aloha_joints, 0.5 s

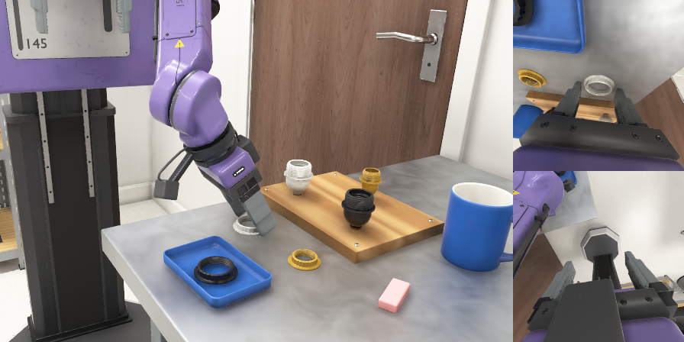R joints 138 25 74 110 102 100 -134, 358 -23 277, 0 0 -100, 0 -100 0, 94. L joints 130 -19 13 92 -15 -63 156, 495 170 20, -2 50 -86, -100 -4 0, 60. Torso joints 671. Camera 1071 -159 338, -81 47 -35, 48 87 4
[2.262, -0.335, 0.234, 1.605, -0.270, -1.098, 2.720, 0.63, 2.411, 0.439, 1.300, 1.928, 1.781, 1.748, -2.344, 1.00, 0.671]

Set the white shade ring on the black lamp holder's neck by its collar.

[2.265, -0.334, 0.235, 1.605, -0.268, -1.101, 2.719, 0.32, 2.411, 0.438, 1.300, 1.928, 1.781, 1.749, -2.345, 1.00, 0.671]
